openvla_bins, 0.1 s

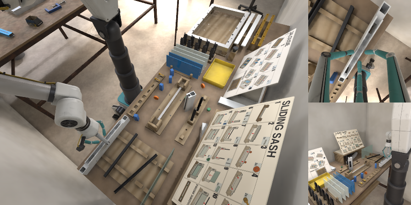R -253 183 730, 7 50 86, -83 -45 33, 39, tips 0 -27 198, 22 13 198, -22 12 198. Base. Camera 1590, -7 -50 -86

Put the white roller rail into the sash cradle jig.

129 131 133 128 128 128 73 128 128 128 128 128 128 128 128 128 128 128 128
